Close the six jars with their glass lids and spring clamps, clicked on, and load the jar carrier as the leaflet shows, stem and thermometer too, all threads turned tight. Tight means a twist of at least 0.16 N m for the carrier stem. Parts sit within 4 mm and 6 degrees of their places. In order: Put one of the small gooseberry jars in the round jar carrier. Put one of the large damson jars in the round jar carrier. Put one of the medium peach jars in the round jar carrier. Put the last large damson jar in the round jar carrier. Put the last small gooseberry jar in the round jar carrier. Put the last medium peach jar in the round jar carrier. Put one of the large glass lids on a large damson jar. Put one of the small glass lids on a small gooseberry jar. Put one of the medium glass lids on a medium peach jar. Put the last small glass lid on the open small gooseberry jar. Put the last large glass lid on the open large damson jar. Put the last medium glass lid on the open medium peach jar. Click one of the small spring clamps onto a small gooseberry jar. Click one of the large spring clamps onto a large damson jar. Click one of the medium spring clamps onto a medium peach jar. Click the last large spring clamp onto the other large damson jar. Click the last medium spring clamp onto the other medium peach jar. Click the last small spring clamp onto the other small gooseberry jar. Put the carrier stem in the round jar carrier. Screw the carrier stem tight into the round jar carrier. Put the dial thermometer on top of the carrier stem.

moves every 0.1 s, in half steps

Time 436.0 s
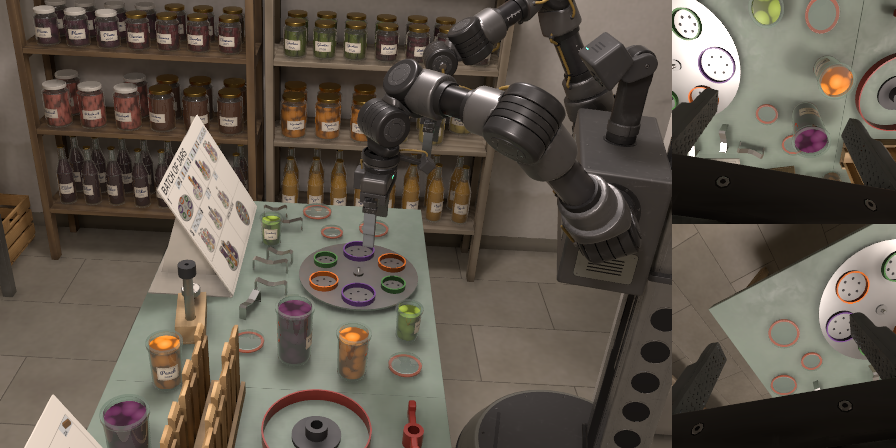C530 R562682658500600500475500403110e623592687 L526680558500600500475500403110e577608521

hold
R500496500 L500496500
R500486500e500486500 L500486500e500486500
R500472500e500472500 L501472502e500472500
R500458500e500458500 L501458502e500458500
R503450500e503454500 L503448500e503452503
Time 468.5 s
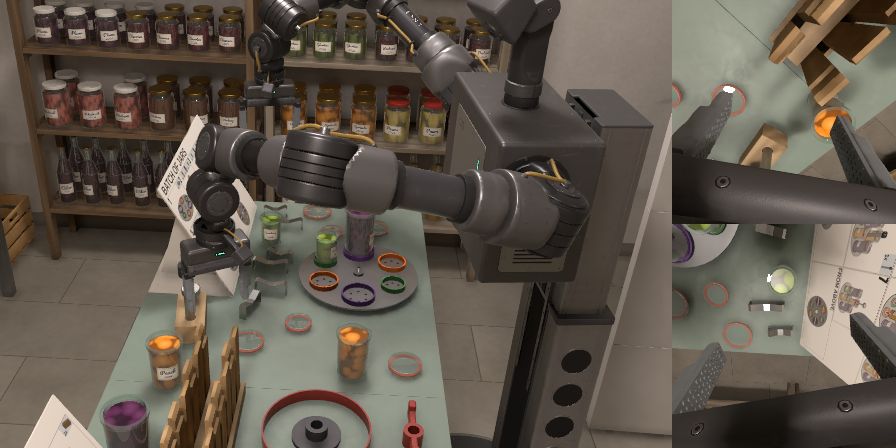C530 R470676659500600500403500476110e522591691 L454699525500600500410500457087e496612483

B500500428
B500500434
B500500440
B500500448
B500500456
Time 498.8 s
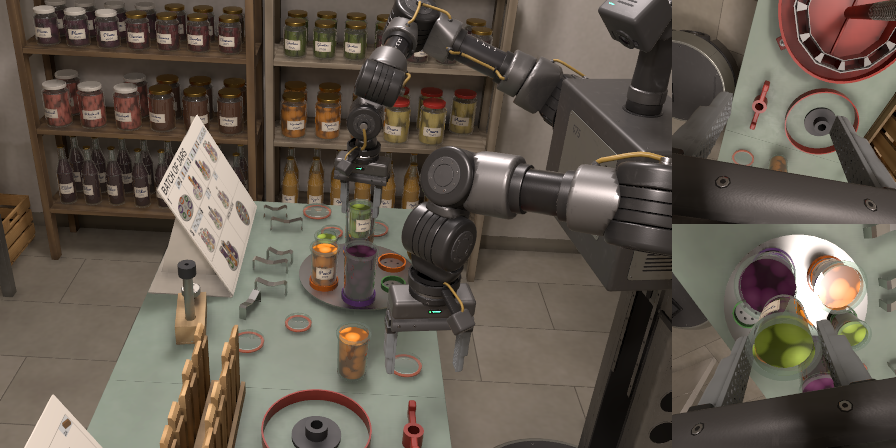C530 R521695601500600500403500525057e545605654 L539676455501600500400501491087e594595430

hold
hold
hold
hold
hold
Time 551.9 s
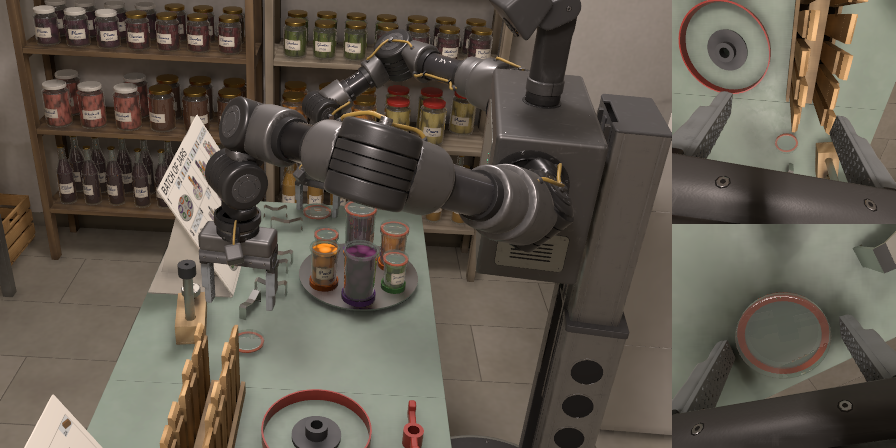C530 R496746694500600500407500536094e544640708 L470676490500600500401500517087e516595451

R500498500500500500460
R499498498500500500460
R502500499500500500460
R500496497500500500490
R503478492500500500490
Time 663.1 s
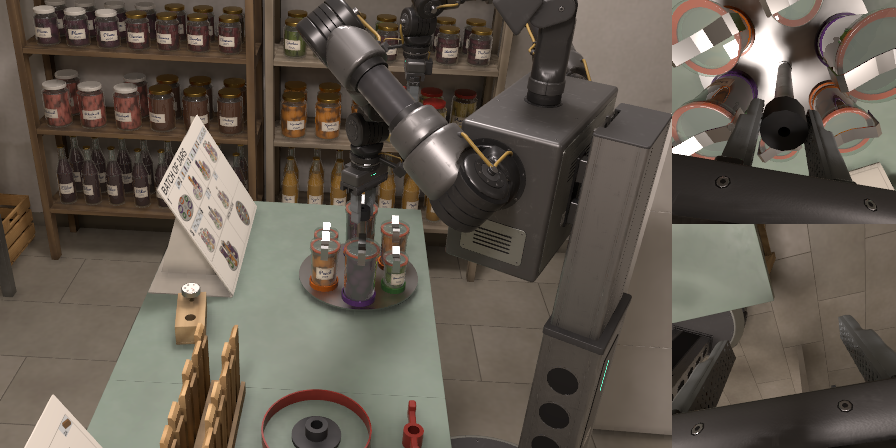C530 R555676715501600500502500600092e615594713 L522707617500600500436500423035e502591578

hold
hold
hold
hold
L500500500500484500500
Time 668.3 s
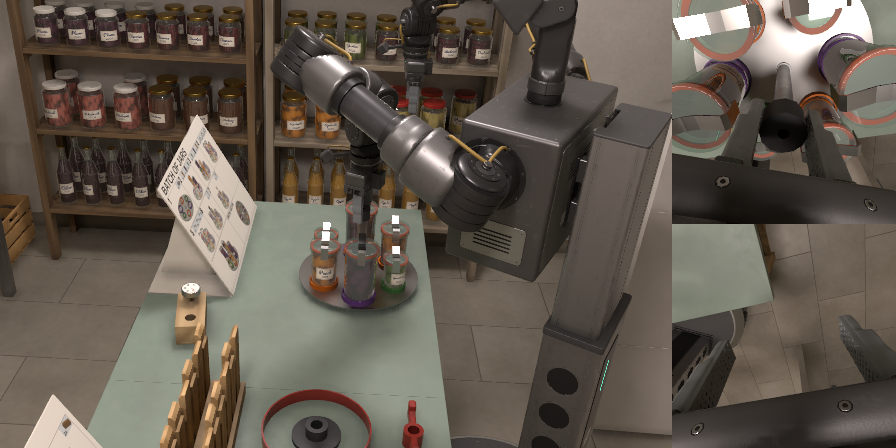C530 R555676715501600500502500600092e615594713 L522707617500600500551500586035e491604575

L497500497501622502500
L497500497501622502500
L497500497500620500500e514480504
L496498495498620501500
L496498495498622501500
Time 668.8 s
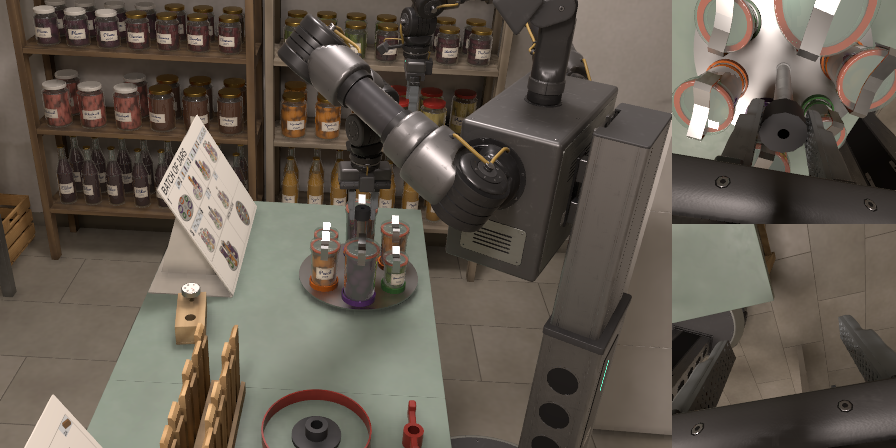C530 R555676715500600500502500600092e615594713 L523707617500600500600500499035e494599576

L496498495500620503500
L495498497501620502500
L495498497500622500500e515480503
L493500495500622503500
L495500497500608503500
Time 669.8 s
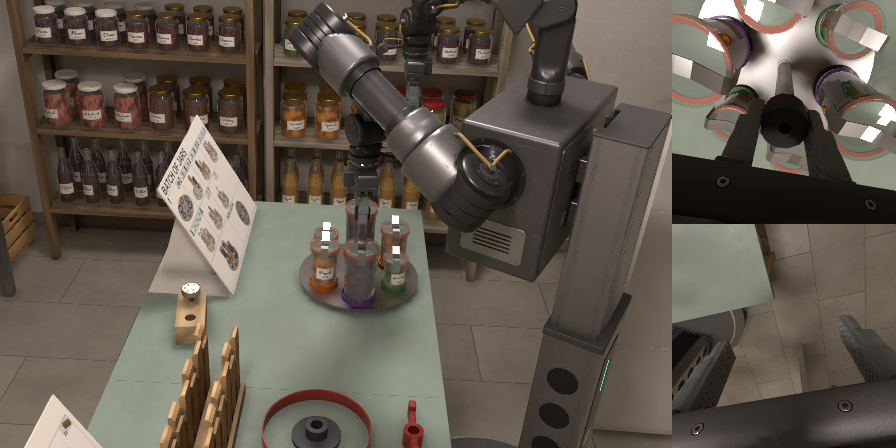C530 R555676715501600500502500600092e615594713 L522707617500600500513500401035e498594577

hold
L500500500500502500525
hold
hold
hold
hold
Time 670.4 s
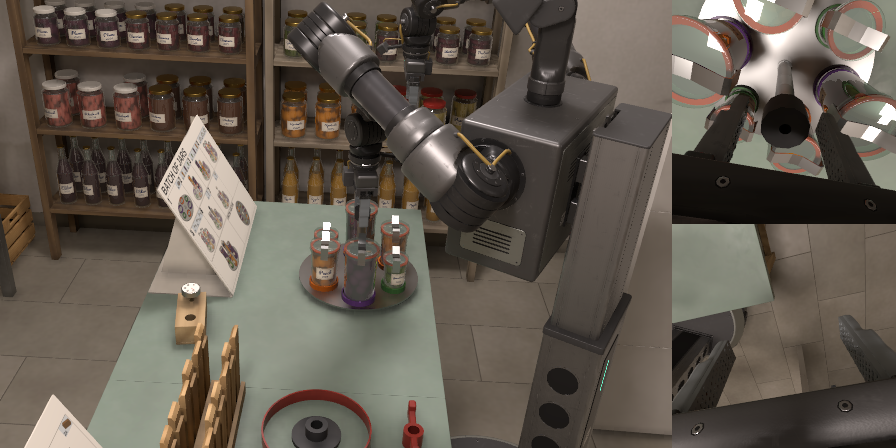C530 R555676715501600500502500600092e615594713 L522707617500600500512500401060e498594577

hold
L499486498
L496464495
L484454490500494500500
L463458482500488500500e493466458
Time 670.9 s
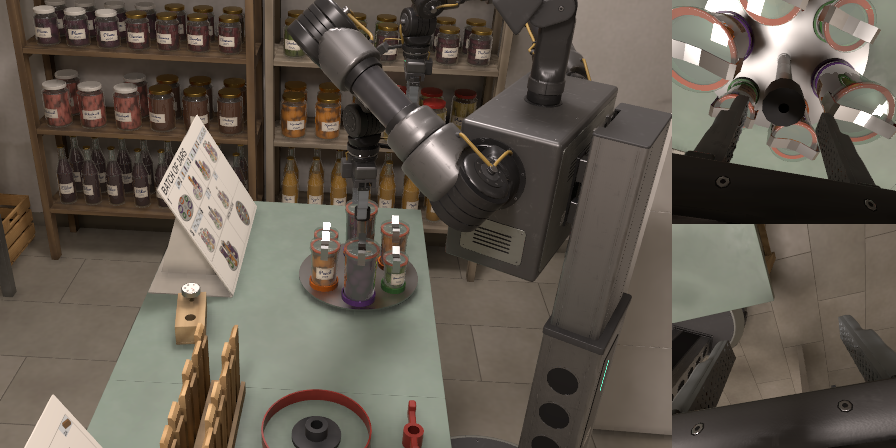C530 R555676715501600500502500600092e615594713 L520701616500600500514500401060e498590574

L435478471500478500500
L407500459500468500500
L385520449500462500500e425538425
L375530444500458500500e410564414
L371534440500456500500e415570407
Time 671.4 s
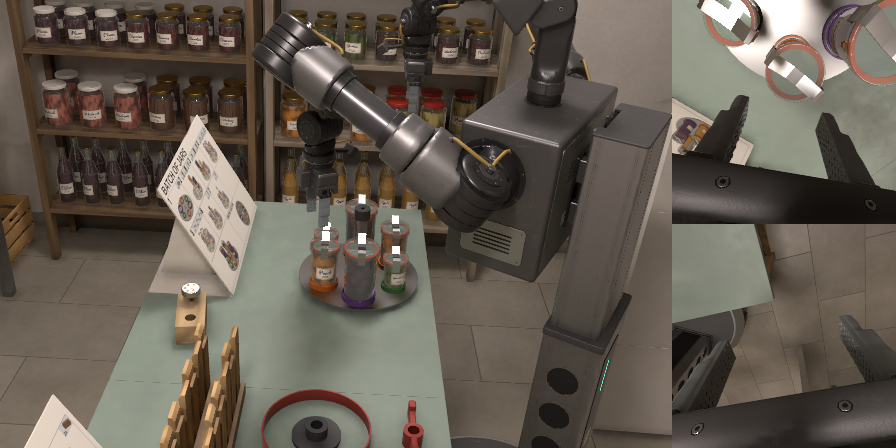C530 R555676715500600500502500600092e615594713 L494703605500600500543500410060e484595557

L374532440500458500500e431568414
L372532441500458503500e446562420
L372532441500456503500e456564427
L371534442498456501500e464562434
L371532442500458500500e470562441
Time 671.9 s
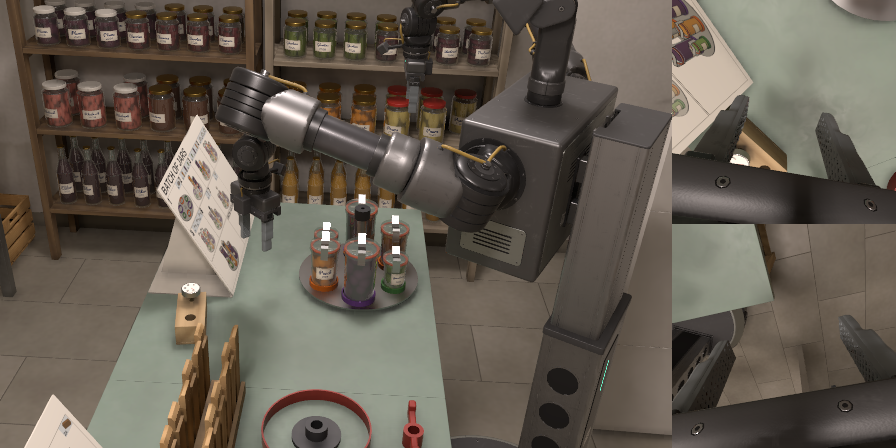C530 R555676715500600500502500600092e615594713 L462711590500600500573500432060e471611537

L374532443500458500500
L375532444500458503500
L390526452500462503500e488546484
L412520462500470503500e491542489
L441514474500480503500
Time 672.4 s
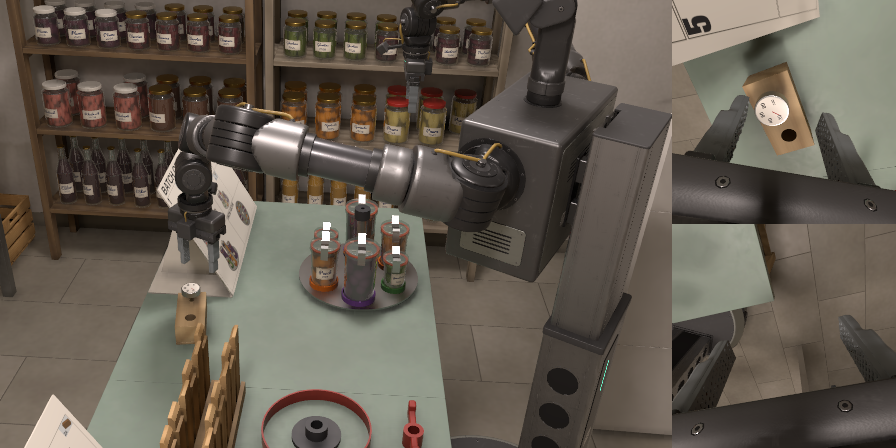C530 R555675715501600500502500600092e615594713 L435718577500600500591500458060e467623530

L468508488500490503500
L489502496
hold
L500498503500500500500
hold
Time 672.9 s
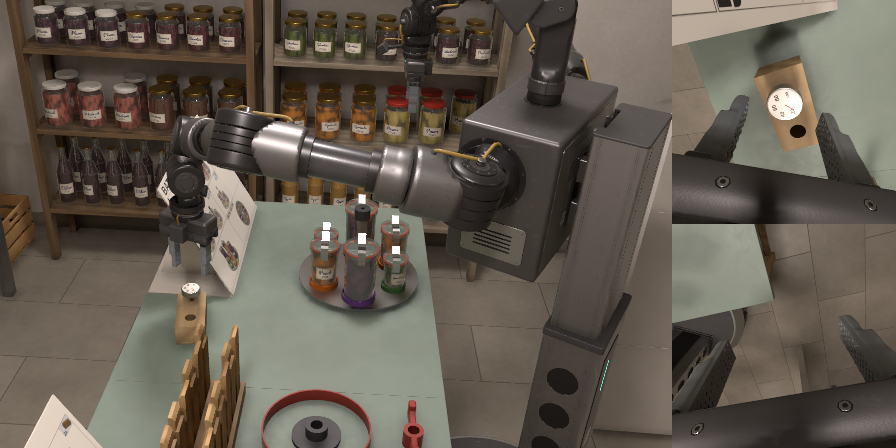C530 R555676715501600500502500600092e615594713 L433718576500600500592500460060e467625530

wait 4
L501498502
hold
hold
hold
L500518494
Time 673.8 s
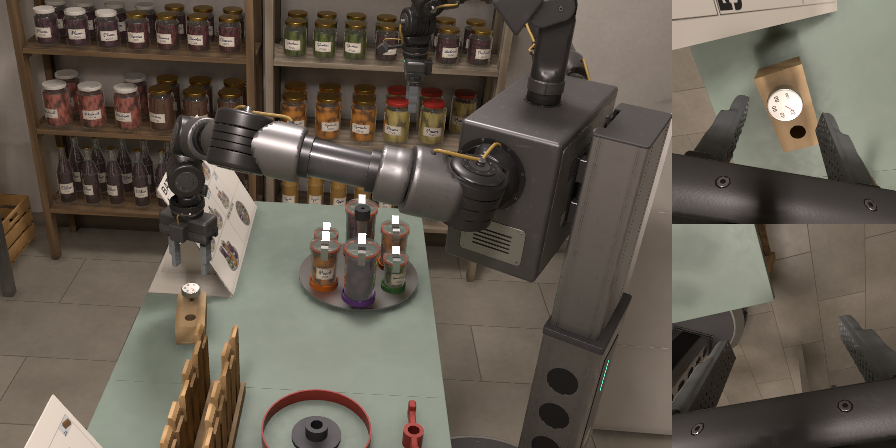C530 R555676715501600500502500600092e615594713 L433718577500600500592500460060e467625531

L500536487
L498550483
L497550484
L499542490
L500530497
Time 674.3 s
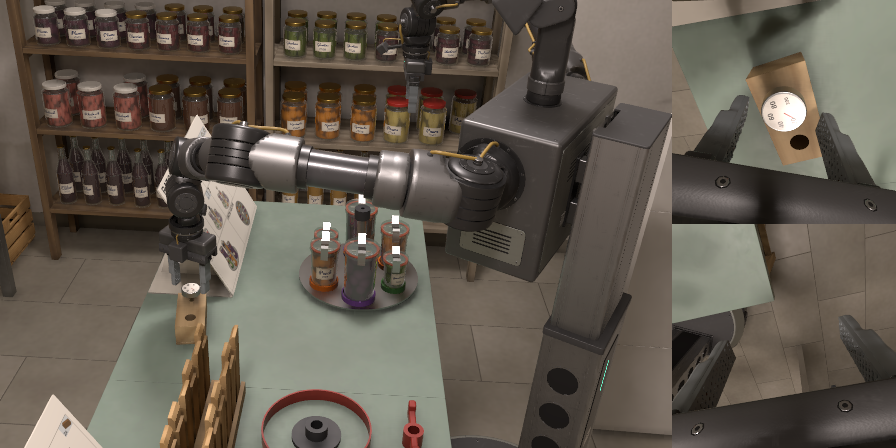C530 R555676715501600500502500600092e615594713 L433729574500600500592500460060e466631529

L500516500
hold
hold
hold
L500498500500500500460
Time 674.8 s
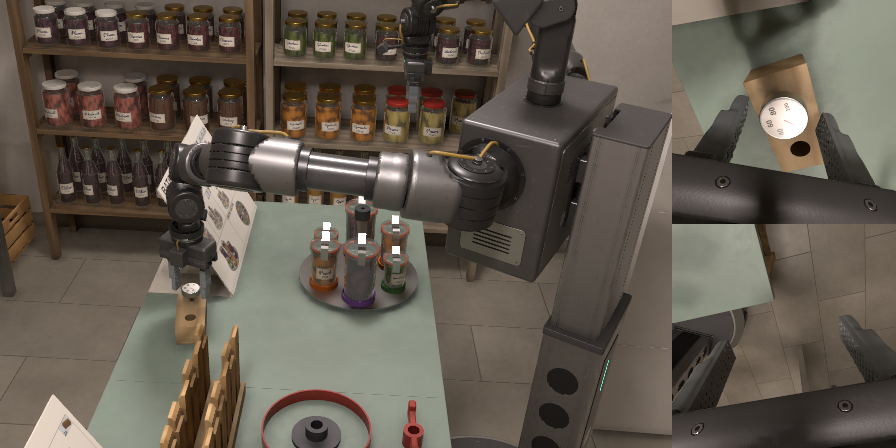C530 R555676715501600500502500600092e615594713 L432731573500600500592500460060e466633530

L500498500500500500460
L501500502500500500460
L500500500500500500460
L500500500500500500490
L500500500500500500490
L500490500500500500490
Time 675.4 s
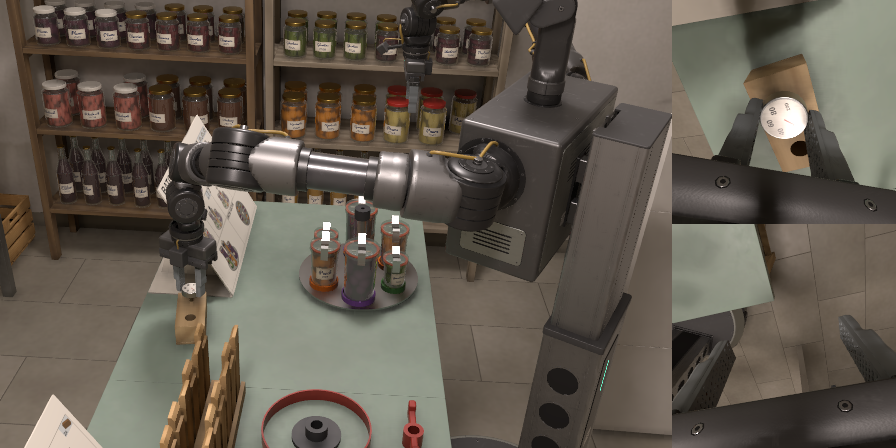C530 R555676715501600500502500600092e615594713 L432731574500600500592500460038e466633530

L500470500
L502452499
L503442500
L508436503
L518430508
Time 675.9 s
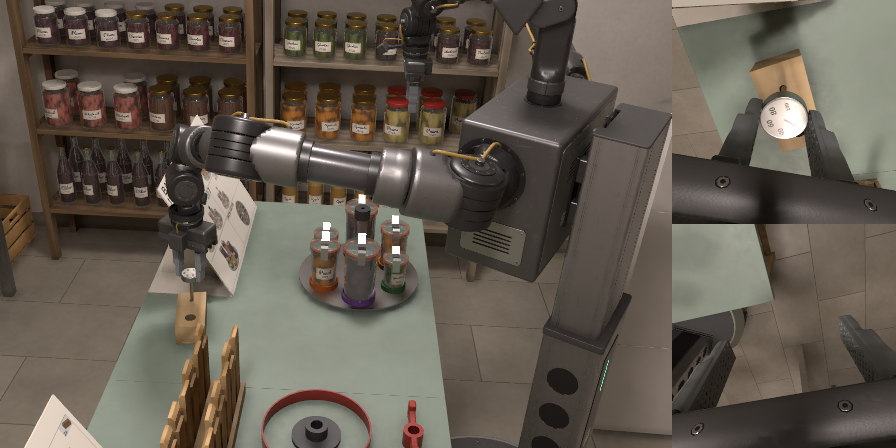C530 R555676715501600500502500600092e615594713 L433720574499600500592501460038e466625528

L540432518502502499500
L571438534502504499500
L596446544499506498500
L608448552499506498500
L615450557499506498500e512460526
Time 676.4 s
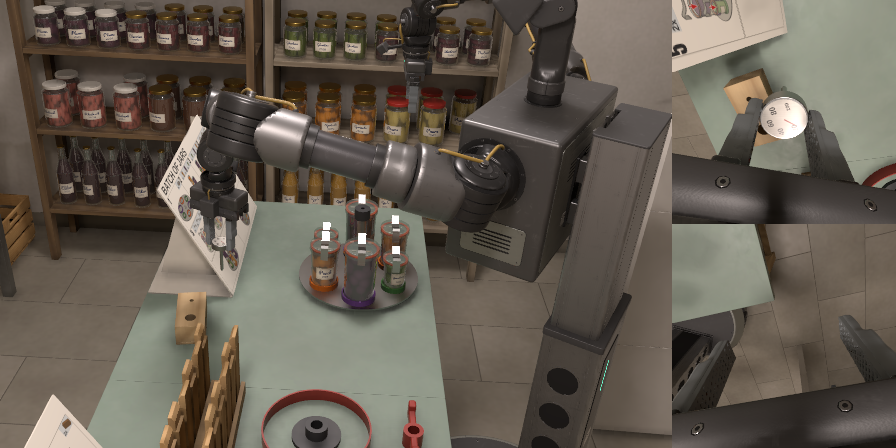C530 R555675715501600500502500600092e615594713 L451705582500600500590501457038e468615527

L618450557500506500500e520444535
L618450557e525440547
L619450555500506497500e527448553
L618450557500506497500
L618450557500506497500
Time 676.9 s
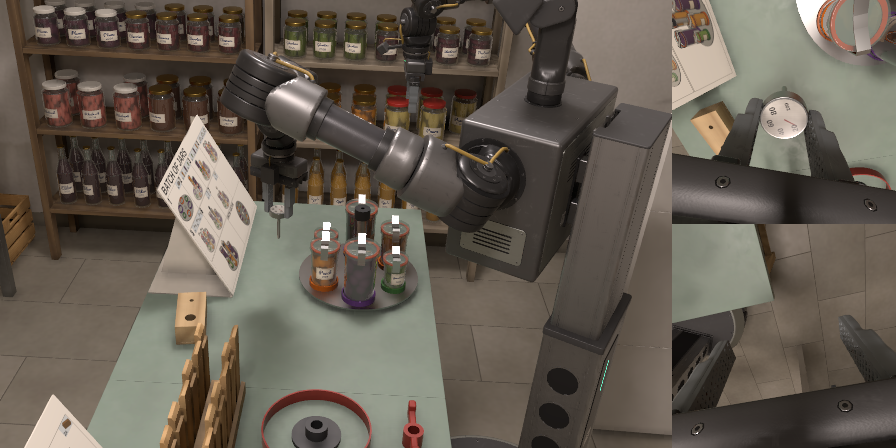C530 R555676715501600500502500600092e615594713 L480692596499600500588501453038e474603538

L616450555499506498500
L616450555499506498500
L616450555500506500500
L614452555502506499500
L603462549e552466563
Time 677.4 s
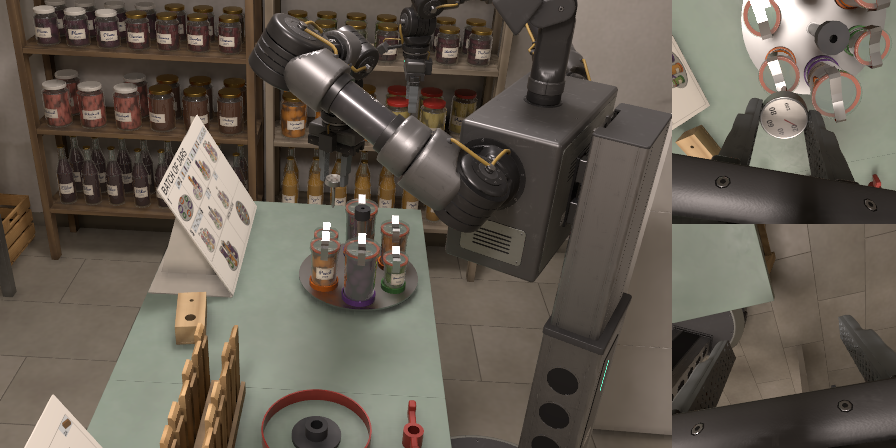C530 R555676715501600500502500600092e615594713 L509680610499600500586501449038e484593556

L584478539500504497500
L558500527
L534524515
L518534508
L505526503
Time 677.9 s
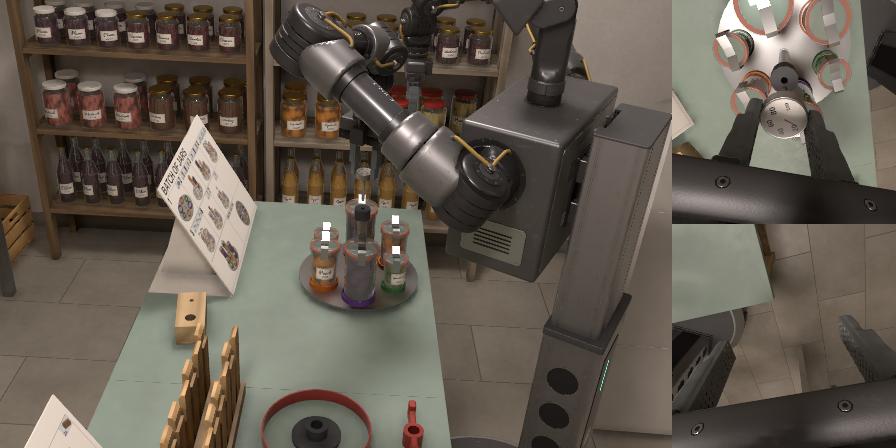C530 R555676715501600500502500600092e615594713 L522681616500600500585500447038e491593566

L501512502
hold
hold
hold
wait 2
L499510498
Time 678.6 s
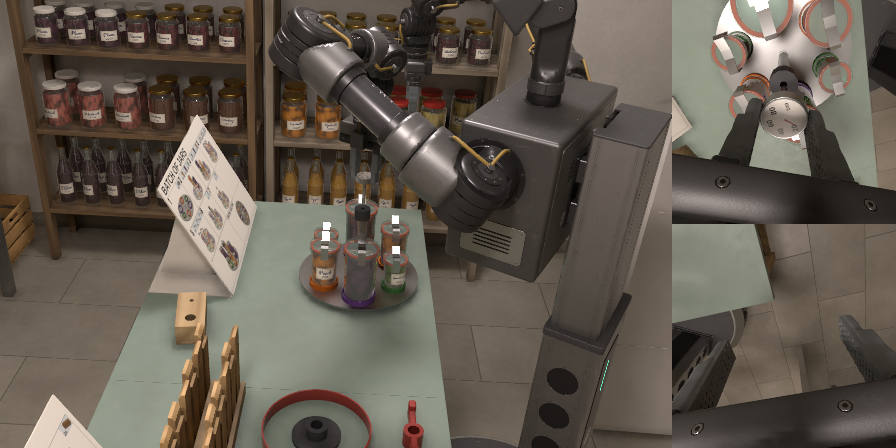C530 R555676715501600500502500600092e615594713 L522682617500600501585500447038e490594567

L499520498
L499524498
L497522500
L500514500
hold
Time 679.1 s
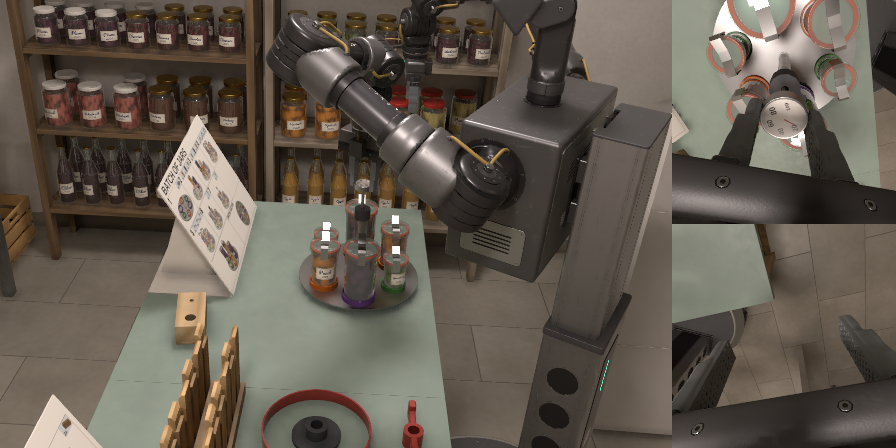C530 R555676715501600500502500600092e615594713 L522687617501600500585500447038e489597568

hold
hold
hold
L499522498
L499544498
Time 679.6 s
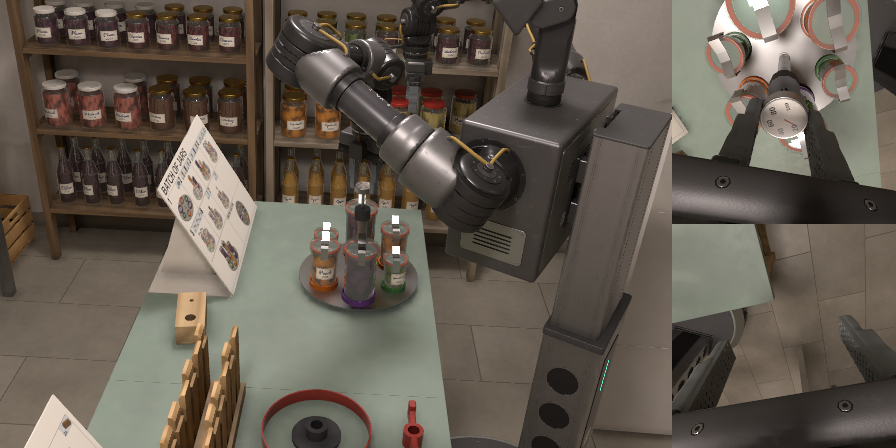C530 R555675715501600500502500600092e615594713 L522690616500600500585500447038e489598568

L500554500
L500548500
L500538500
L500528500
L500516497
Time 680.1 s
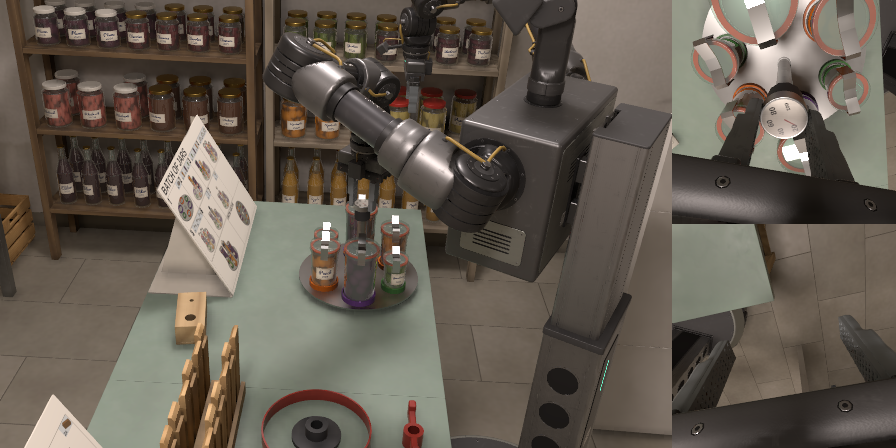C530 R555676715501600500502500600092e615594713 L522700617500600500585500447038e487606572

hold
hold
L499504498500500500521
hold
hold
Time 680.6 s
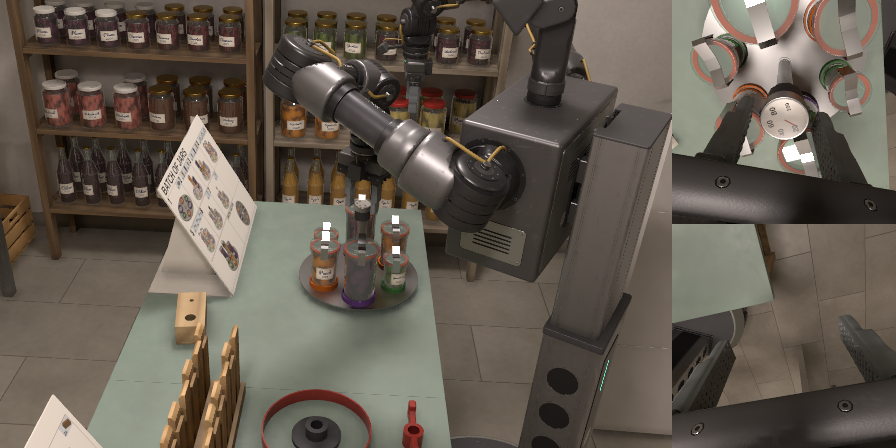C530 R555676715501600500502500600092e615594713 L522701616500600501585500447058e487607572

hold
L499494498
L492472491
L479448479498500501500
L449432454e483444428
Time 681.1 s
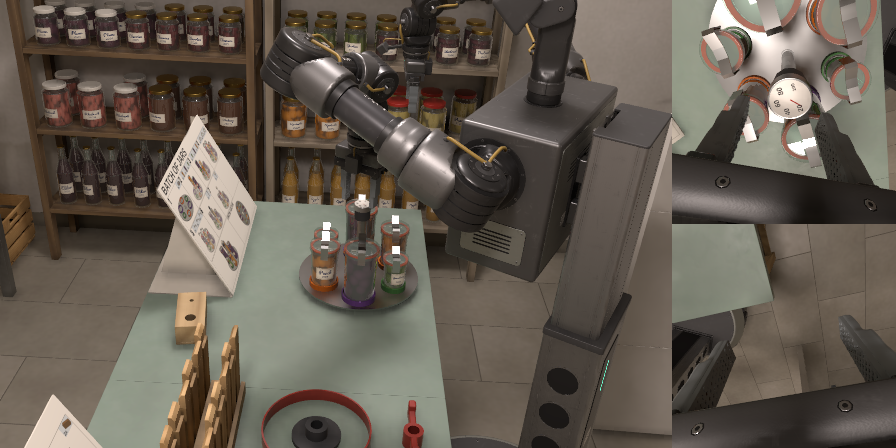C530 R555676715501600500502500600092e615594713 L519694614500600500585500447059e486603568

L426430429e469444394
L407430411
L405434408e478452371
L416444422e497448389
L440458443e504462420
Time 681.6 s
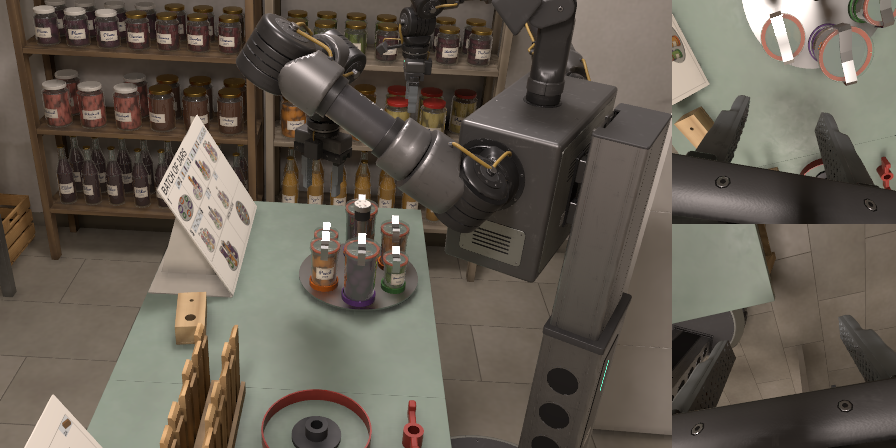C530 R555675715501600500502500600092e615594713 L498678594500600501585500447059e481590539

L467474468
L484488487
hold
hold
hold
L502500499
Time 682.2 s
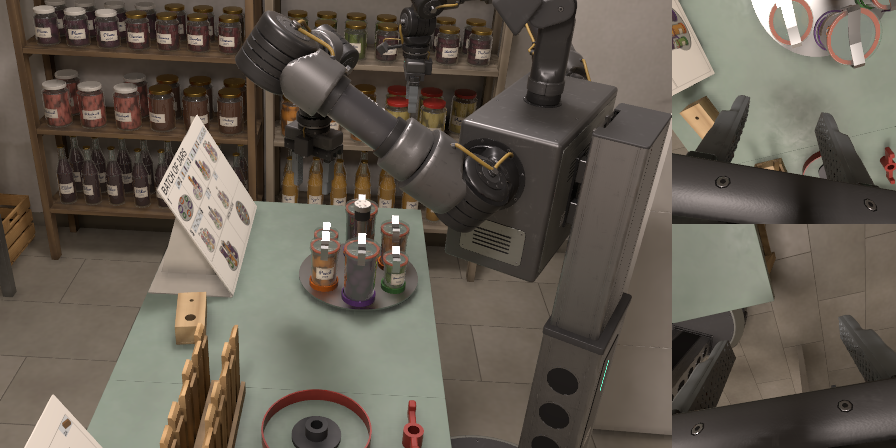C530 R555676715501600500502500600092e615594713 L495676591500600500585500447059e481588533

hold
hold
hold
hold
hold
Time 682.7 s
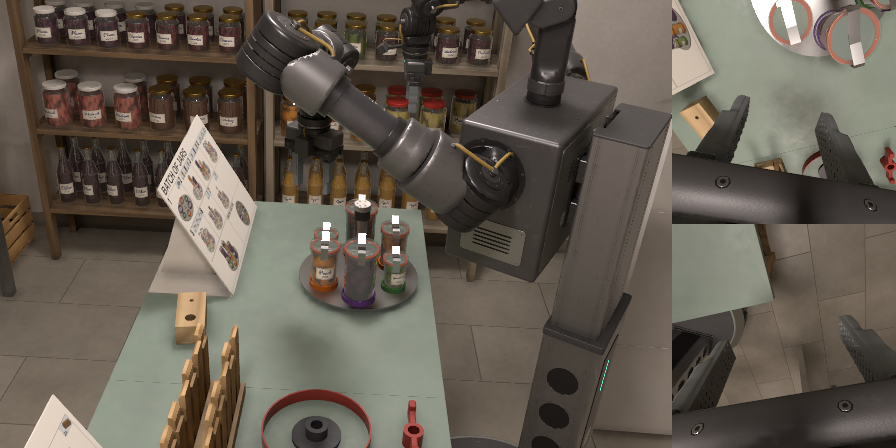C530 R555676715501600500502500600092e615594713 L495676591500600500585500447059e481588533

hold
hold
hold
hold
hold
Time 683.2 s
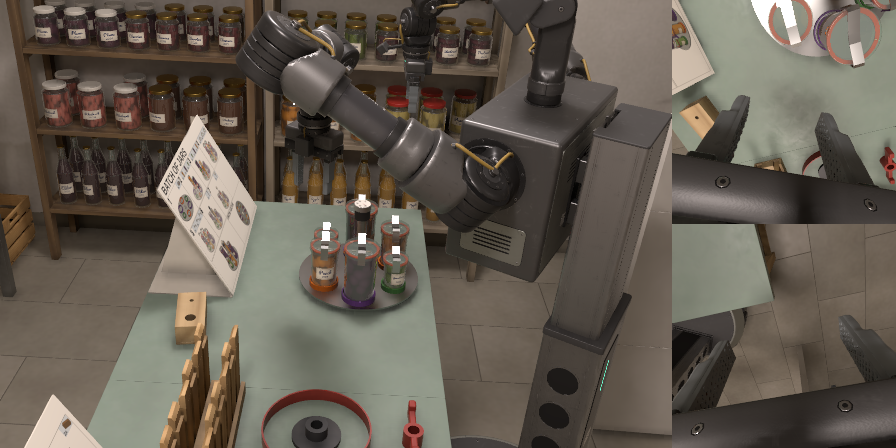C530 R555676715501600500502500600092e615594713 L495676591500600500585500447059e481588533

done
